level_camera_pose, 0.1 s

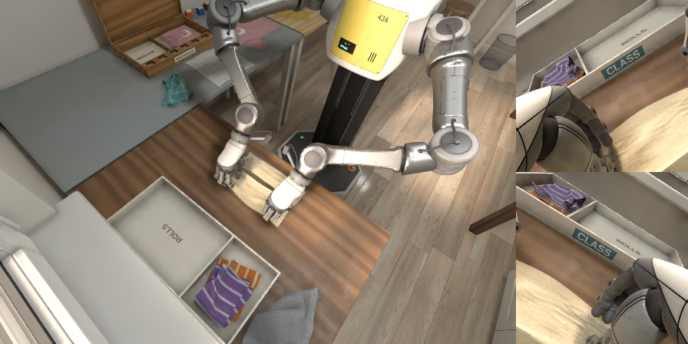R -38 757 474, 6 99 -10, -64 -3 -77, 23, tips 15 32 134, 25 70 136, 7 71 135, -11 71 131. L 93 758 369, -10 99 4, 64 3 77, 13, tips 17 -40 132, 24 -67 134, 6 -72 134, -11 -69 131. Base. Camera 774, 5 83 56, 100 -6 0
R491689368506599490436497423023t500500500i500500500m500500500r500500500 L523690342490599504564503577013t500500500i500500500m500500500r500500500 B500500500

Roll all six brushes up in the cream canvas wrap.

R491690369505599490436496423017t500502501i500496500m500495500r500496500 L524690343489599504563504577000t501483493i499510497m500507498r500502500
